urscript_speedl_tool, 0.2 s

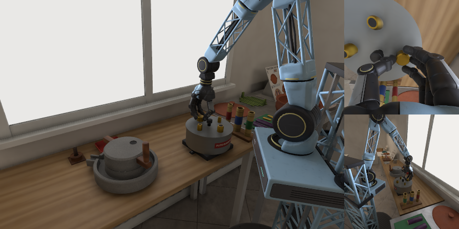R 167 494 1060, -5 100 3, -69 -5 72, 33, tips 0 -26 175, 30 11 174, 0 31 179, -30 12 174. Camera 657, 1 42 91, 100 -2 0

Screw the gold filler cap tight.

speedl(in_tool([0.005, -0.002, 0.001, 0.00, -0.09, 1.42]), a=5)
rq_move(224)
set_thumb([0.000, 0.000, 0.000])
set_index([0.000, 0.000, 0.000])
set_middle([0.000, 0.000, 0.000])
set_ring([0.000, 0.000, 0.000])
